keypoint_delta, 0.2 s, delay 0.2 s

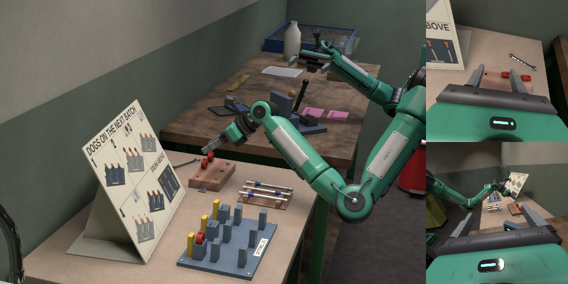R 363 516 2363, -39 7 -92, -92 -7 39, 110. L 29 691 1950, -75 63 22, 29 1 96, 58. Base. Camera 812, 2 33 94, 100 -6 0

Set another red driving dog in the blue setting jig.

R500500500500500501500500501 L501526539502500501502502501 B500500500
